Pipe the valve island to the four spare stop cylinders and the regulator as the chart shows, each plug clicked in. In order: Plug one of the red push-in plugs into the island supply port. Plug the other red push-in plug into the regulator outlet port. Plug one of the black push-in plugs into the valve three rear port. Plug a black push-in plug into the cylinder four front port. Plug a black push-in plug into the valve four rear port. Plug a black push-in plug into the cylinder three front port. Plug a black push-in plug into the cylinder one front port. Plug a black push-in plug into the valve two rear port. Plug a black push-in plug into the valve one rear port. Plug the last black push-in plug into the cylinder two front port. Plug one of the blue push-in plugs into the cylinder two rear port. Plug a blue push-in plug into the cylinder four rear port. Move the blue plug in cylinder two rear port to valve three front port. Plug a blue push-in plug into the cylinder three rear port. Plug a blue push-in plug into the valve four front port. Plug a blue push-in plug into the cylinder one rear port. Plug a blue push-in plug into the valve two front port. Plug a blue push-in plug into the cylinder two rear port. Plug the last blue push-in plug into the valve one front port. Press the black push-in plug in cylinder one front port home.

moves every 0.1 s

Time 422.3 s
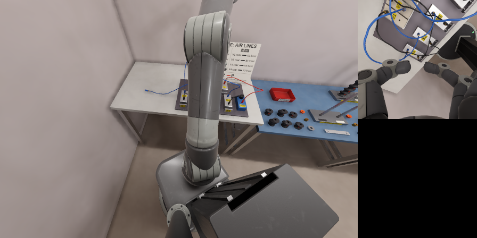C557 R539597416491600496544501410023t500475657i530624657m500522660r470623659e516534325 E473557

R482480504504482495500
R481482504504483496500
R480484503504483496500
R480487504504483496500
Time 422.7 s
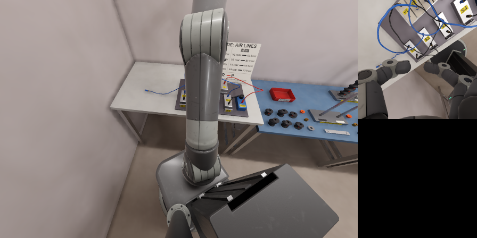C557 R531590417498600501567502425023t500475657i530624657m500522660r470623659e513532321 E473557

R479490504505483497500
R477493504505483497500
R476496504505482497500
R474499504505482497500
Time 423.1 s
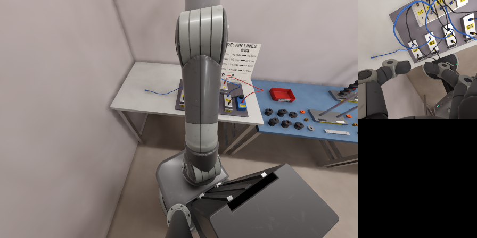C557 R521587420502600509584503447023t500475657i530624657m500522660r470623659e511530316 E473557

R473502504505483497500
R471505505505483498500
R469508505505483498500
R468511504505483497500
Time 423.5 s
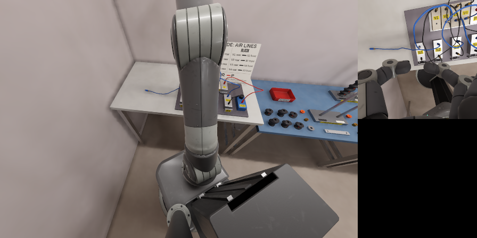C557 R507590422502599516596503471023t500475657i530624657m500522660r470623659e508528312 E473557

R466514504505483497500
R464517505505482498500
R464520505505482499500
R465522505505483499500
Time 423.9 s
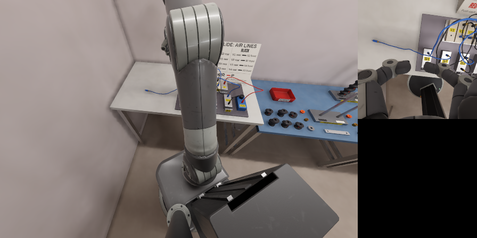C557 R492598424500597523600501498023t500475657i530624657m500522660r470623659e506527310 E473557

R465522504506483499500
R467523504506483499500
R469524504506483500500
R471525505506483500500
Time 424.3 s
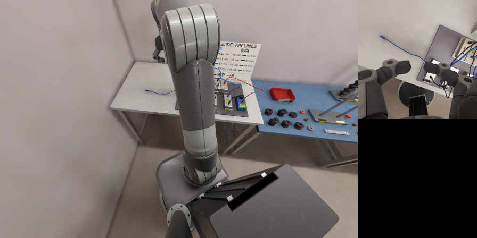C557 R477608426494595531597498524023t500475657i530624657m500522660r470623659e504527309 E473557

R472526504506482500500
R474526504505482501500
R475526504505483502500
R477526504506483502500
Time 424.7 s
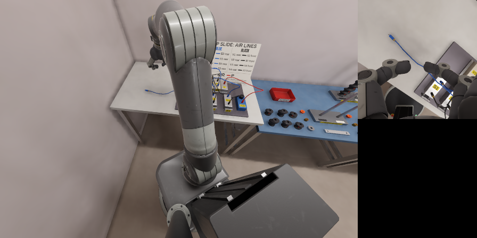C557 R465620428484592535587496549023t500475657i530624657m500522660r470623659e502529312 E473557

R479527503506483502500
R481528503505483503500
R482528504504482503500
R482529504504482504500
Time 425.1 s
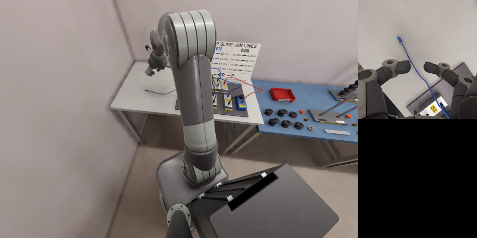C557 R455632429472589535570494571023t500475657i530624657m500522660r470623659e504531317 E473557

R483530503504483504500e514510522
R484531504504483504500
R483532505504482505500
R481535505504482505500
